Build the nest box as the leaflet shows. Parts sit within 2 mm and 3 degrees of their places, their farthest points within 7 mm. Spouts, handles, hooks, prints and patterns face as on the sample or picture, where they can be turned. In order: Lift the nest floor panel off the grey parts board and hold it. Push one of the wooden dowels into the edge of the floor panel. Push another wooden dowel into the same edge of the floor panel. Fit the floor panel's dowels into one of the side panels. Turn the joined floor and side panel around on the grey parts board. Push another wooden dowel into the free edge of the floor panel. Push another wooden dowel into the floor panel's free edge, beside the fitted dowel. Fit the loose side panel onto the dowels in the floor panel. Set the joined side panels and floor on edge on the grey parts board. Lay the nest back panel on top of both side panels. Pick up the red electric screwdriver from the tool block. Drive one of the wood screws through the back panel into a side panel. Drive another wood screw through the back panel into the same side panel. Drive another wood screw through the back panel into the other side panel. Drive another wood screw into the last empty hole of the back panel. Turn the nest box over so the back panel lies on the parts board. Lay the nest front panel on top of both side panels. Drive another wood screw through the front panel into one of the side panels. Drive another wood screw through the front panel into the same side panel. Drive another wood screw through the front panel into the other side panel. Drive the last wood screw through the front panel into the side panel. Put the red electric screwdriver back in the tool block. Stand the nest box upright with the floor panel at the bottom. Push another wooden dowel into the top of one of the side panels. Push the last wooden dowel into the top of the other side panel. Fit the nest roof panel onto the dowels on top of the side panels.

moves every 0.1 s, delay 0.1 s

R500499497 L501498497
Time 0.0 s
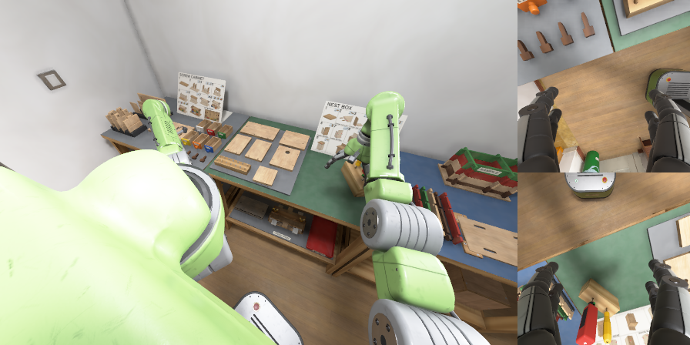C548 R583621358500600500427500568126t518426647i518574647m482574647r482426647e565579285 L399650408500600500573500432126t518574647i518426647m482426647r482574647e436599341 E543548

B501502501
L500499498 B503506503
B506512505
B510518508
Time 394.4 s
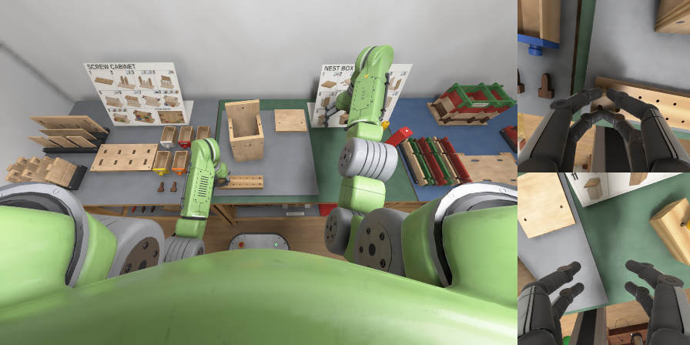C565 R581643374499600500597501476064t518460646i518540646m482540646r482461646e563591300 L457682324500600500598500519003t518510646i518491646m482493646r482505646e451624247 E500565

L501483501
L502475504
L503466508
L504458513
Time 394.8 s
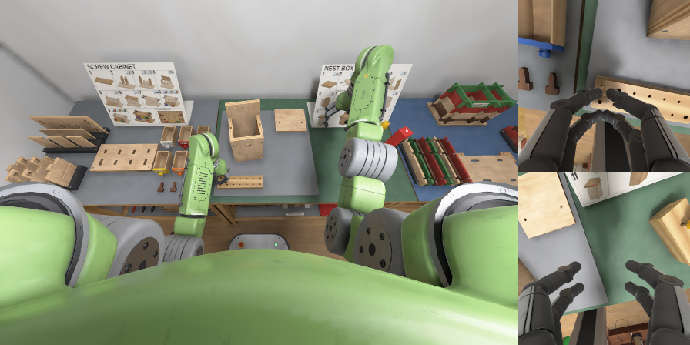C565 R581643374499600500597501476064t518460646i518540646m482540646r482461646e563591300 L457675325500600500598500519003t518510646i518491646m482493646r482505646e451622248 E500565

L505454517499501500500
L506454521e504481532
L506455525e504483536
L507458530
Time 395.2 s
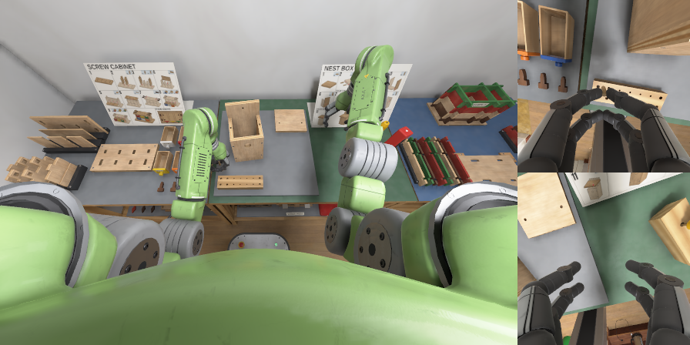C565 R581643374499600500597501476064t518460646i518540646m482540646r482461646e563591300 L460656333500600500598500518003t518510646i518491646m482493646r482505646e452614259 E500565

L508462534
L508467537501501500500
L509470538
L511478536500501500500
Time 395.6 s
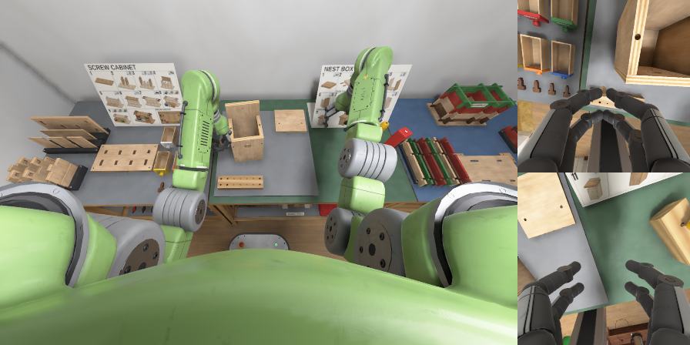C565 R581644374499600500597501476064t518460646i518540646m482540646r482461646e563591299 L463640348500600500598501517003t518510646i518491646m482493646r482505646e454603275 E500565

L513486533500501500500
L513495527501501500500
L510503519
L505506510
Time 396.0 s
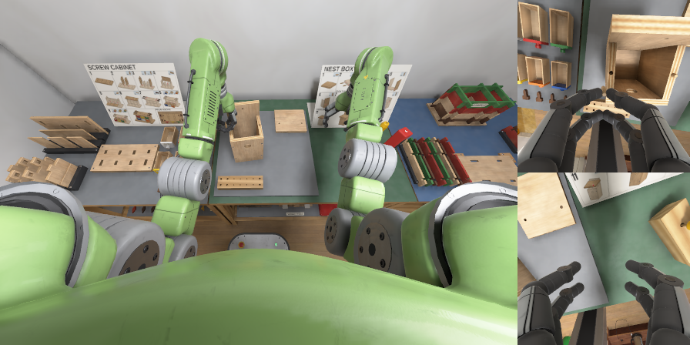C565 R581644374499600500597501476064t518460646i518540646m482540646r482461646e563591299 L468633362499600499599501516003t518510646i518491646m482493646r482505646e458596290 E500565

L502505503501501499500
L500503500
hold
hold
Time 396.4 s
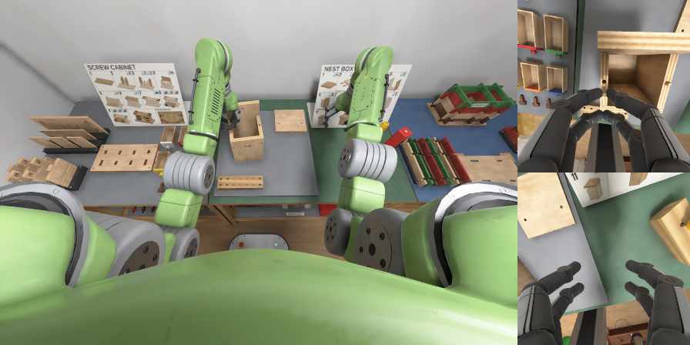C565 R581644373499600500597501476064t518460646i518540646m482540646r482461646e563591299 L470635365500600499599500515003t518510646i518491646m482493646r482505646e458597293 E500565

hold
hold
L499502499501500499500
L499505499501500498500
L498508499500499497500
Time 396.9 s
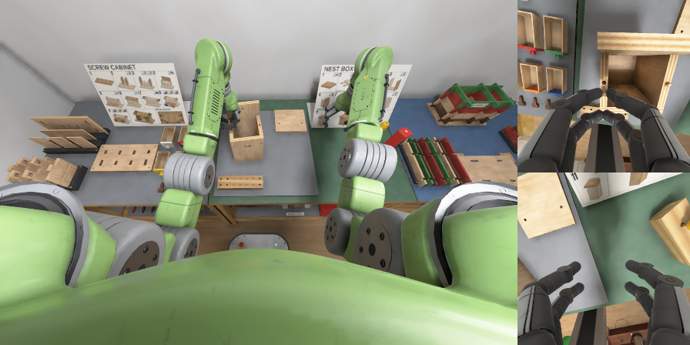C565 R581644373499600500597501476064t518460646i518540646m482540646r482461646e563591299 L470636366500600500599500515003t518510646i518491646m482493646r482505646e458598293 E500565

L498510500501499496500
L498509500501500496500
L499507500
L499505500
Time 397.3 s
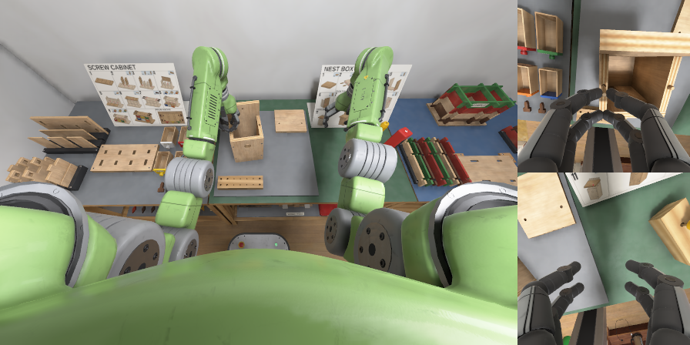C565 R581644374499600500597501476064t518460646i518540646m482540646r482461646e563591299 L470640366506600501599494515003t518510646i518491646m482493646r482505646e457602293 E500565

L500504499
L500505498
L499504498
L499503499
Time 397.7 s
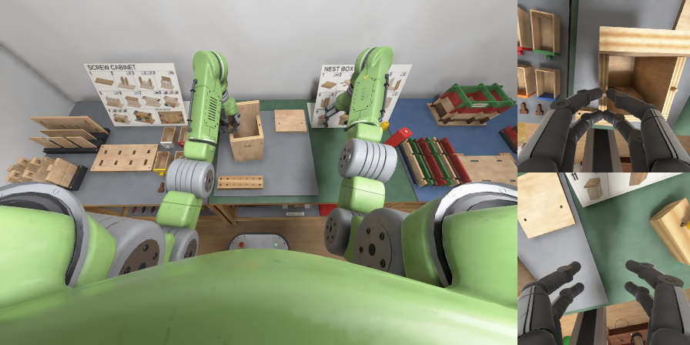C565 R581644374499600500597501476064t518460646i518540646m482540646r482461646e563591299 L470642366506600501599494515003t518510646i518491646m482493646r482505646e457604293 E500565

L499503499
hold
hold
hold
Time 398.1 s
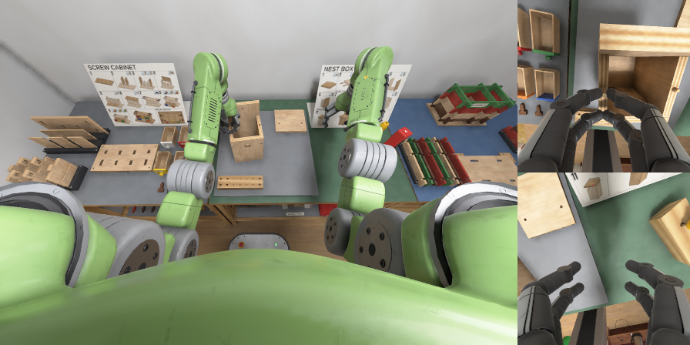C565 R581644374499600500597501476064t518460646i518540646m482540646r482461646e563591299 L470643367506600501599494515003t518510646i518491646m482493646r482505646e457605293 E500565

hold
L499499499500500500500
hold
L499500499
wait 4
Lm500508496
Lt500495498i500507498m500505498r500494498
L499501499t500498499i500502499m500501499r500499499
Lt500501500i500499500m500498500r500502500
L499501499t500501500i500499500m500498500r500503500
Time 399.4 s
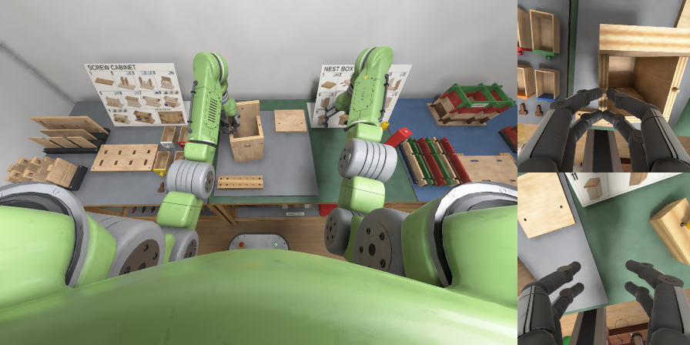C565 R581644374499600500597501476064t518460646i518540646m482540646r482461646e563591299 L470643367506600501599494515004t518511647i518490647m482492646r482506646e457605293 E500565

L499501499t500502500i500498500m500497500r500503500
Lt500502500i500497500m500497500r500503500
Lt500504500i500496500m500496500r500504500
Lt500503500m500496500r500505500
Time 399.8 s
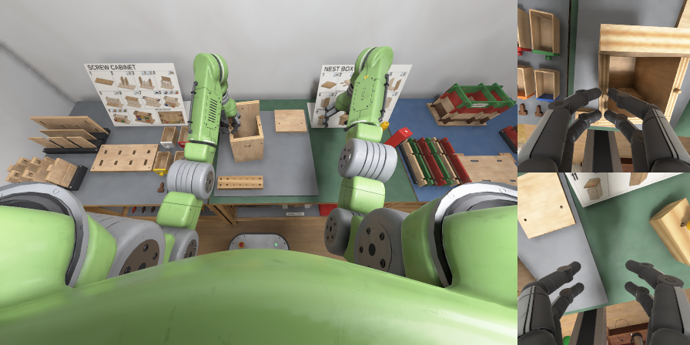C565 R581644374499600500597501476064t518460646i518540646m482540646r482461646e563591299 L470643366506600501599494515009t518513647i518488647m482489646r482509646e457605293 E500565

Lt500501500r500505500
Lm500498501
hold
Re500501502 L500498499e500494501
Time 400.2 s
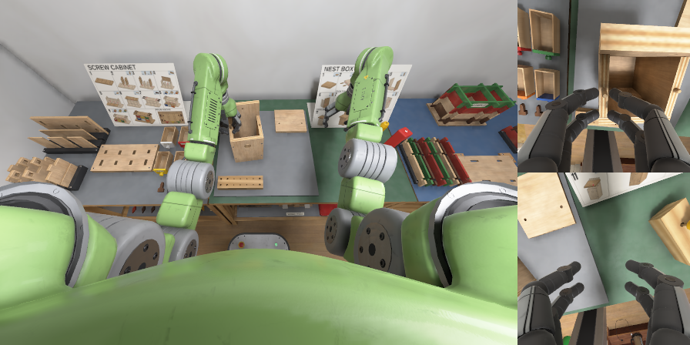C565 R581644374499600500597501476064t518460646i518540646m482540646r482461646e563591299 L470643366506600501599494515013t518515647i518485647m482486646r482514646e457605293 E500565

L500495498500500501500
L500491498500500503500
L500488498499500504500
L501488499499500504500
